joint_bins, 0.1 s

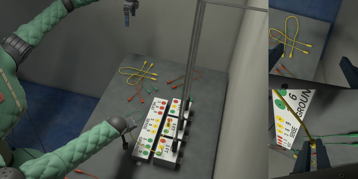R joints 106 31 -113 108 -69 35 114, 735 88 102, 6 62 -78, -75 -50 -44, 12. L joints -32 87 58 105 94 -116 14, 539 719 302, 0 0 -100, 0 100 0, 110. Torso joints 510. Base. Camera 1032 -835 1249, -21 71 -68, 95 30 1

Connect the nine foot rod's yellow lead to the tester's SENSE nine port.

133 126 125 131 118 127 128 1 128 128 128 128 128 128 128 255 128 128 128 128
